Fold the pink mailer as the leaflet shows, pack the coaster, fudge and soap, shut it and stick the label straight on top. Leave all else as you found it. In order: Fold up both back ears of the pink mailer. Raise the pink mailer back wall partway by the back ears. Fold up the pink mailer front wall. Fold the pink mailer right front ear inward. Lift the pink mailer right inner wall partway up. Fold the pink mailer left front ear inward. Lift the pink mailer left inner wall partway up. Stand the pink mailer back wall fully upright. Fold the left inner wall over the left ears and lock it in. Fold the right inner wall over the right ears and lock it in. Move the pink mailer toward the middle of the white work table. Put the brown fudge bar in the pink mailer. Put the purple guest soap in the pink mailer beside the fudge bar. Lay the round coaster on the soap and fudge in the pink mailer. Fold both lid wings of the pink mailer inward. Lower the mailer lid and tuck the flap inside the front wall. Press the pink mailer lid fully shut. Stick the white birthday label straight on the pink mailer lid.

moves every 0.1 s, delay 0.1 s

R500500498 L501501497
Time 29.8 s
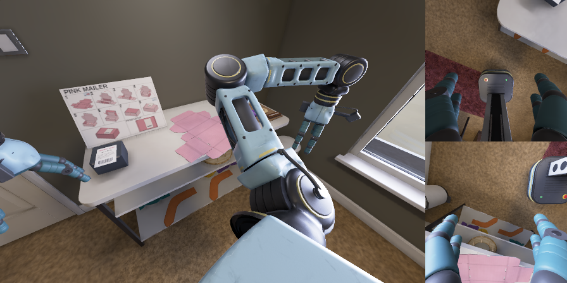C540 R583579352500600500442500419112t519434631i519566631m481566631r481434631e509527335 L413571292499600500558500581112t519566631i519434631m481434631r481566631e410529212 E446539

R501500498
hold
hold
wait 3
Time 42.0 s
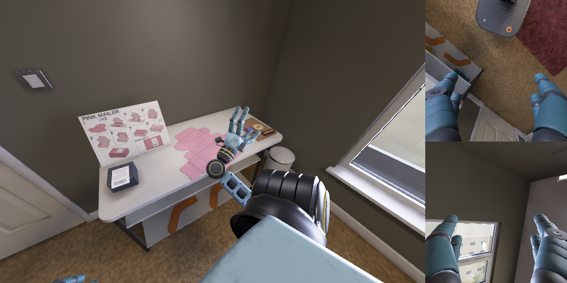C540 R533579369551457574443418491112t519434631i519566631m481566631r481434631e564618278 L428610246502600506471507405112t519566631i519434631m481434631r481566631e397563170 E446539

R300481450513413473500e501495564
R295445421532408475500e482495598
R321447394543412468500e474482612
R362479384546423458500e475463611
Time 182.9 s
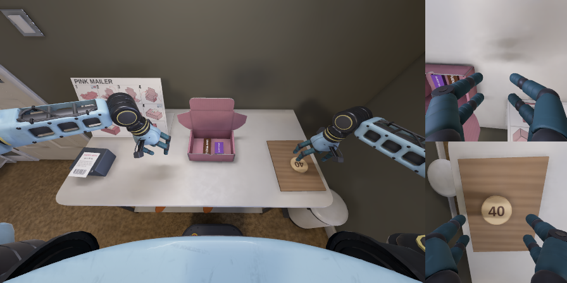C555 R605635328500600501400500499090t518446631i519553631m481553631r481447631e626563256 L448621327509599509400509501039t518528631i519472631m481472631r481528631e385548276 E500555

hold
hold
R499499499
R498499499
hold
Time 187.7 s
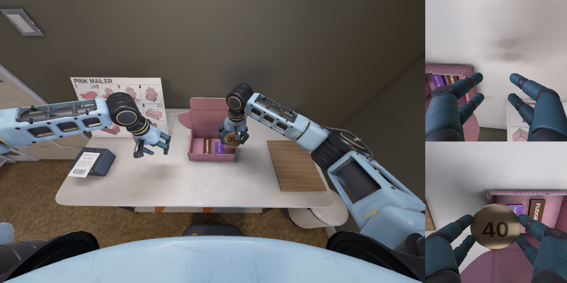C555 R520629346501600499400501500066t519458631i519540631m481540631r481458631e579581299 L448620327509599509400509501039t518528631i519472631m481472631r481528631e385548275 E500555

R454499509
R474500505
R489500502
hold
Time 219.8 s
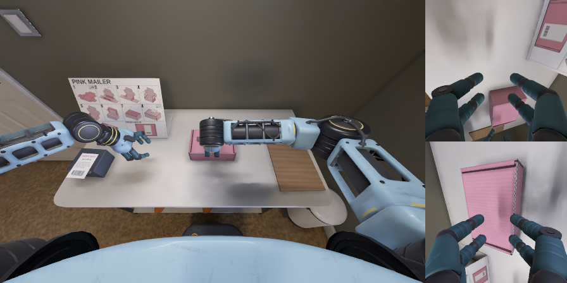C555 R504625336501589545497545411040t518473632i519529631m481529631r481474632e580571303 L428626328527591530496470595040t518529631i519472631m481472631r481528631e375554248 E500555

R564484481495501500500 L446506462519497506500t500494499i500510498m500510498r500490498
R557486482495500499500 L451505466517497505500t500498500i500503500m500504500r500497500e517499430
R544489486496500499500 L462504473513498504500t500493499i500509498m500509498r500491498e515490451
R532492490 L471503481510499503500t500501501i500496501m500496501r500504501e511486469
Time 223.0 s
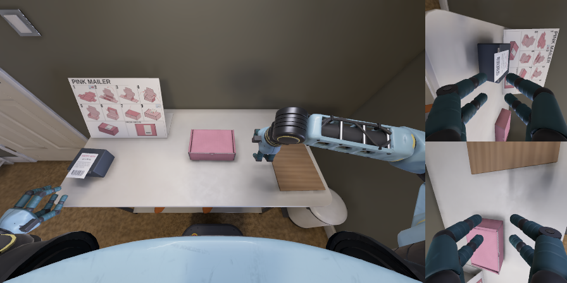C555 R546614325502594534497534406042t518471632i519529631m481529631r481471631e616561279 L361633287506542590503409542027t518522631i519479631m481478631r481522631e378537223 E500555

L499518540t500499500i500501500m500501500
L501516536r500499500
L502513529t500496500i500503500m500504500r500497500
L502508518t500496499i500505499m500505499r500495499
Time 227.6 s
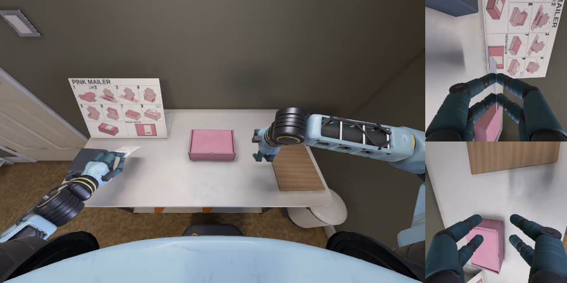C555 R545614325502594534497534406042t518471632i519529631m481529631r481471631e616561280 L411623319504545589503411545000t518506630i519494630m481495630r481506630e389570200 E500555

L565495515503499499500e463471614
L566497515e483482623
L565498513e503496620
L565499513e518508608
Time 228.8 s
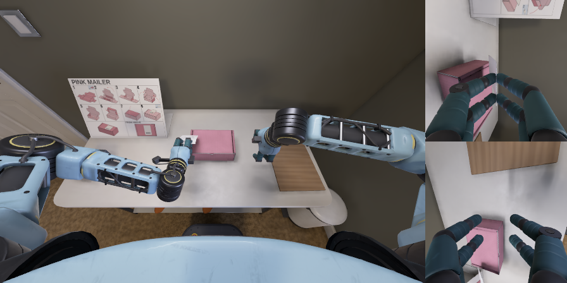C555 R545615324502594534497534406042t518471632i519529631m481529631r481471631e616561279 L476622334502542591501409542000t518506630i519494630m481495630r481506630e401573289 E500555

L564499512500499500500
L560499512
L552499510
L538499507
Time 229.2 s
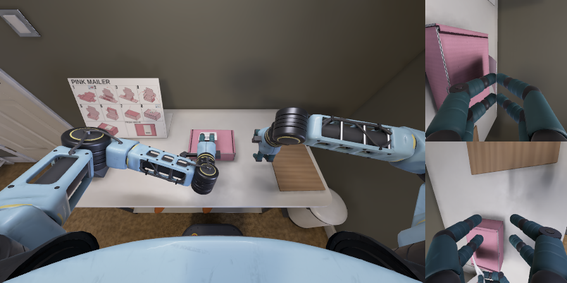C555 R545614324502594534497534406042t518471632i519529631m481529631r481471631e616561279 L498621339500542591500409542000t518506630i519494630m481495630r481506630e422578299 E500555

L521499504
hold
hold
hold
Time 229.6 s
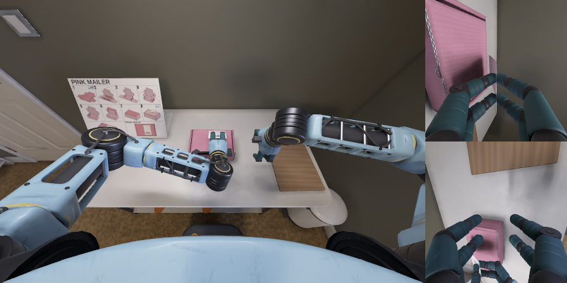C555 R545614324501594534497534406042t518471632i519529631m481529631r481471631e616561279 L506621340500543590500410543000t518506630i519494630m481495630r481506630e432580301 E500555

hold
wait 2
L498500499
hold
hold
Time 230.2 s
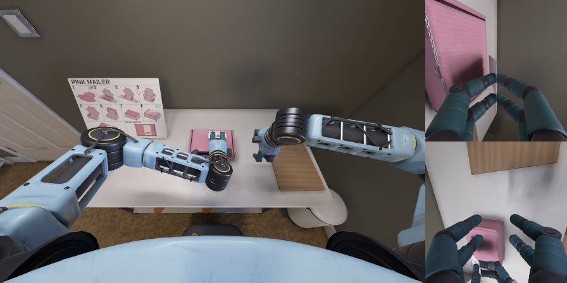C555 R545614324501594534497534406042t518471632i519529631m481529631r481471631e616561279 L506621340501542591501409542000t518506630i519494630m481495630r481506630e432580300 E500555

hold
L498509504
L497518507
L497524504499500500500
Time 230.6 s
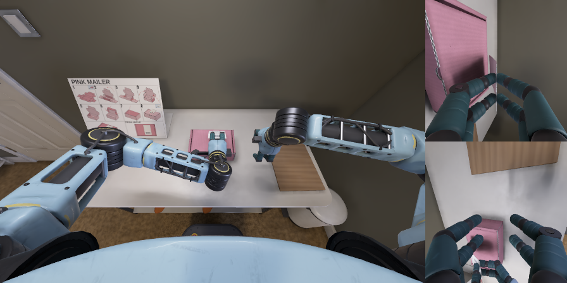C555 R545614324501594534497534406042t518471632i519529631m481529631r481471631e616561279 L505623341501542591501409542000t518506630i519494630m481495630r481506630e431580300 E500555

L498523496497501499500
L499521491492501500500
L499519491487500500500
L499517493482500500500
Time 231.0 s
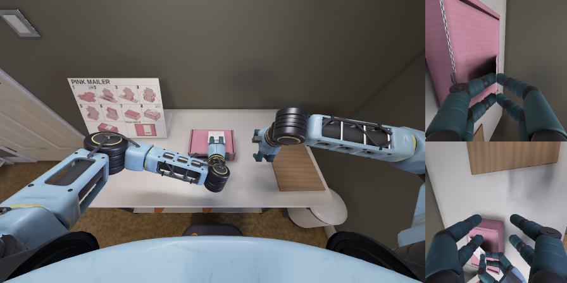C555 R545614324501594534497534406042t518471632i519529631m481529631r481471631e616561279 L505631340501547588501412547000t518506630i519494630m481495630r481506630e431583299 E500555

L499513496480500500500t500493497i500510496m500510495r500488494
L499507500478500500500t500498499i500503499m500504499r500496498
L499502503478500500500t500501500i500499500m500499500r500501500
L500498504477500500500t500503500i500497500m500497500r500503500
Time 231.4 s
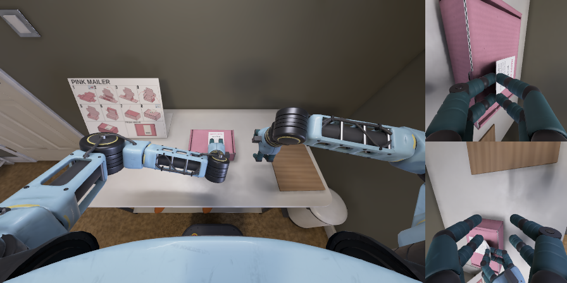C555 R545614324501594534497534406042t518471632i519529631m481529631r481471631e616561279 L505636339501567574501426567000t518506631i519494630m481494631r481507630e430583299 E500555

L500497505477500500500t500500499i500499500m500500499r500500499
L500496505476500500500t500502500i500498500m500498500r500502500
L500497506476500500500t500506500i500494500m500494500r500505500
L499499507474500501500t500509500i500488500m500490500r500509500
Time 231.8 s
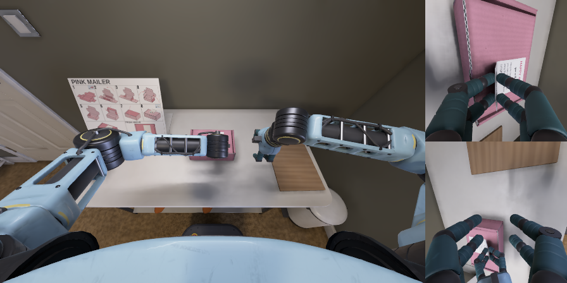C555 R545614324501594534497534406042t518471632i519529631m481529631r481471631e616561279 L505636341501585553501447585000t518508630i519492630m481492630r481509630e429580300 E500555

L499501508471500501500t500506500m500493500r500506500
L499503508468500501500t500507501i500486501m500493501r500507501
L500504508467500500500i500488501m500495501r500505501
L500505506468500500500
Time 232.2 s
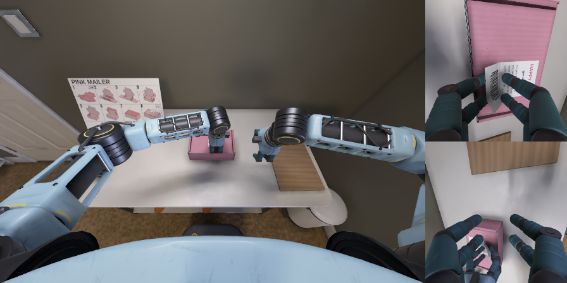C555 R545614324502594534497534406042t518471632i519529631m481529631r481471631e616561279 L505637343499598520501481598021t518517631i519480630m481483631r481516631e434578302 E500555

L500505503471500499500t500505500i500491500m500495500r500505500
L499504500480500499500i500499501
L499502497t500505500i500501500m500493499r500506500
L499500495t500504500i500503500
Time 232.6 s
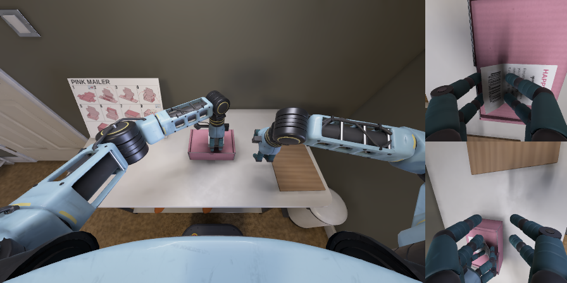C555 R545614324501594534497534406042t518471632i519529631m481529631r481471631e616561279 L505638344500599488501512599033t518521631i519472631m481479631r481521631e444577302 E500555

L498501494501500500500t500507500i500499500m500490499r500507500
L498501495t500508500i500499500m500489500r500508500
L499501495502500500500t500510500i500496500r500510500
L499501496t500509500m500497500r500510500
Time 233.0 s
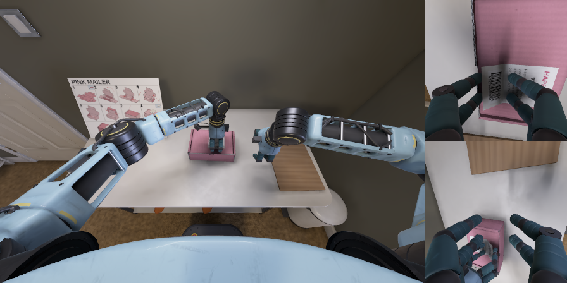C555 R545614324501594534497534406042t518471632i519529631m481529631r481471631e616561279 L505638342500599488501512599037t518526630i519473631m481470630r481526631e444577303 E500555

L499501496502500500500t500511500i500494500m500498500r500511500
L498501496t500509500i500496500r500510500
L498501496t500510500i500494500m500496500r500511500
L498501495501500500500
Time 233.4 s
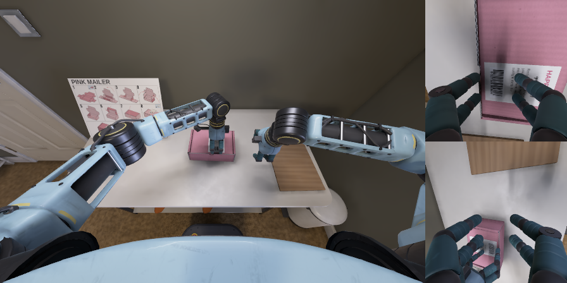C555 R545614324501594534497534406042t518471632i519529631m481529631r481471631e616561279 L505638341500599489501511599052t518536630i519468631m481468630r481536630e443578303 E500555

L498500495502500501500t501509501i500494500m500495501r500509500
L498496495505500501500i500496500r500507500
L499492497507500500500i500496500m500496500r500506500
L499489505507500499500t500499500m500497500r500498500
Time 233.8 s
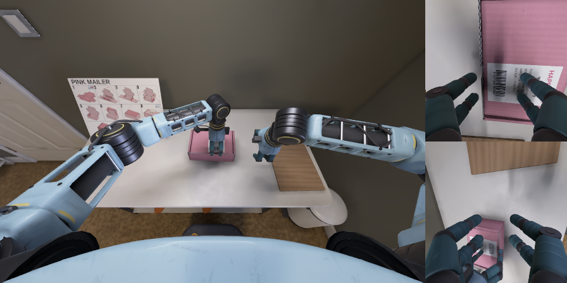C555 R545614324501594534497534406042t518471632i519529631m481529631r481471631e616561279 L505638340500600493501507600066t519545631i519463631m481463631r481544631e441578302 E500555

L499490515506500499500t499500500i500499500m500499500e502490504
L499495523504500500500t499495500i500507500m500507500r500490501
L500502524t500499500i500501500m500501500r500497501
L500510516t500494500i500507500m500507500r500492500
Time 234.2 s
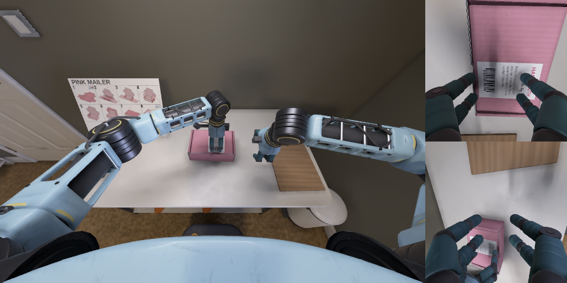C555 R545615324501594534497534406042t518471632i519529631m481529631r481471631e616561279 L505635345500600499501501600063t518543631i519464631m481464631r481540631e440576303 E500555

L500513508t500498500i500495500m500495500r500501500
L499510501t500498500
L499503499
L499491498i500497500m500497500
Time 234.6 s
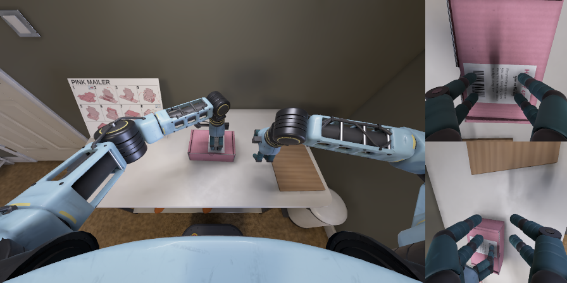C555 R545615324501594534497534406042t518471632i519529631m481529631r481471631e616561279 L505639349500600500501500600062t519540631i519462631m481462631r481538631e444576303 E500555

L497481497r500502500
L491473489502500500500r500501500
L483470478504500500500
L475469468507500500500
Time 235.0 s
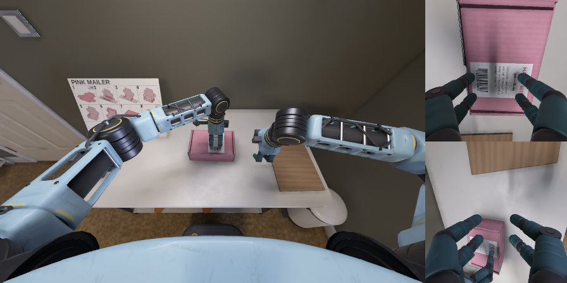C555 R545615324501594534497534406042t518471632i519529631m481529631r481471631e616561278 L503633347500600501501499600064t519540631i519460631m481460631r481540631e441575303 E500555

L470469462508500500500
L469469459508500500500
L469470459507500500500
L473473463506500500500
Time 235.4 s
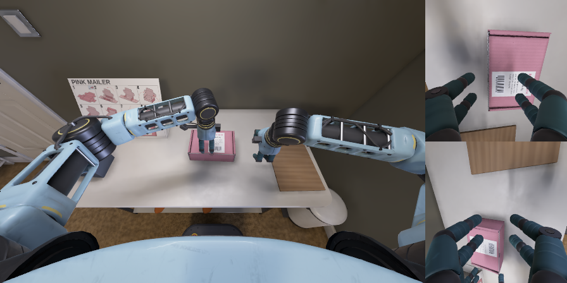C555 R545615324501594534497534406042t518471632i519529631m481529631r481471631e616561279 L494622334500599512501488599064t519540631i519460631m481460631r481540631e425573302 E500555

L477479470505500500500
L486487481
hold
L498498497
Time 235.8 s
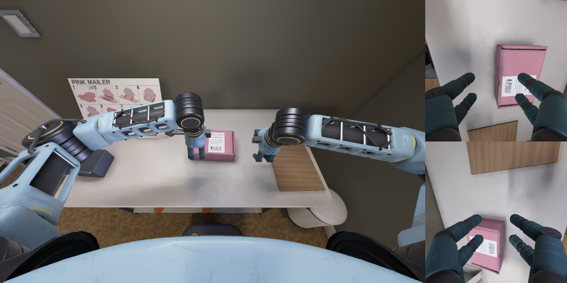C555 R545615324501594534497534406042t518471632i519529631m481529631r481471631e616561279 L487615325501598518501482598064t519540631i519460631m481460631r481540631e414571298 E500555

hold
hold
hold
hold
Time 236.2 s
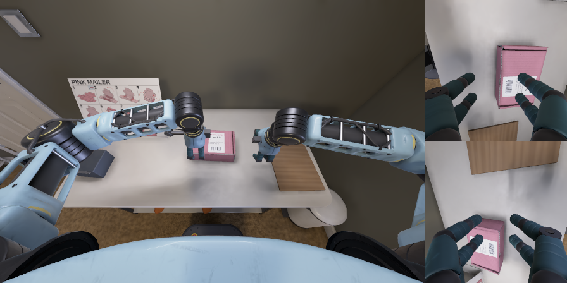C555 R545615324501594534497534406042t518471632i519529631m481529631r481471631e616561279 L487615325500598517501483598064t519540631i519460631m481460631r481540631e413571298 E500555

hold
hold
hold
hold
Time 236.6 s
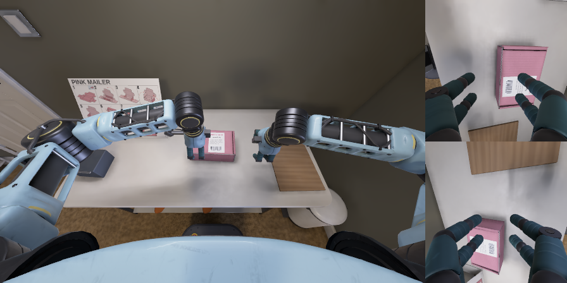C555 R545615324501594534497534406042t518471632i519529631m481529631r481471631e616561279 L487615325500598517501483598064t519540631i519460631m481460631r481540631e413571298 E500555

hold
hold
hold
hold
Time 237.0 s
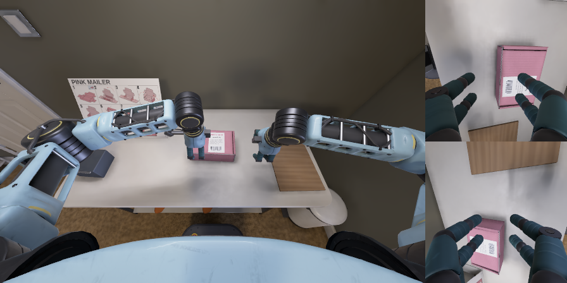C555 R545615324501594534497534406042t518471632i519529631m481529631r481471631e616561279 L487615325500598517501483598064t519540631i519460631m481460631r481540631e413571298 E500555

done
